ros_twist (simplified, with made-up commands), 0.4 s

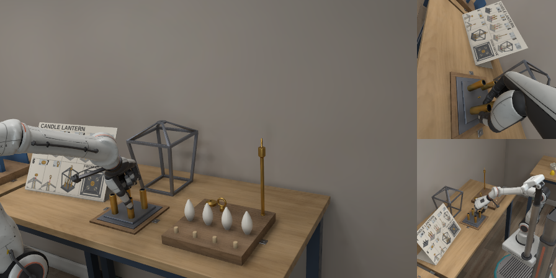R 499 129 51, 27 -15 -95, 52 85 2, 7, tips 22 47 176, 22 86 178, 10 64 89, -14 61 79, -31 59 72. Base. Camera -231 -965 680, 69 65 -31, 67 -74 -6

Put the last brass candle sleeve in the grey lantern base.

twist: {linear: {x: 0.005, y: -0.008, z: 0.061}, angular: {x: 0.03, y: -0.06, z: 0.00}}
gripper: {position: 0.000}
thumb: {thumb_x: -0.003, thumb_y: -0.035, thumb_z: 0.010}
index: {index_x: -0.005, index_y: 0.030, index_z: 0.010}
middle: {middle_x: 0.000, middle_y: 0.000, middle_z: 0.000}
ring: {ring_x: 0.000, ring_y: 0.000, ring_z: 0.000}
little: {little_x: 0.000, little_y: 0.000, little_z: 0.000}
cmd_vel: {linear: {x: 0.000, y: 0.000}, angular: {z: 0.000}}
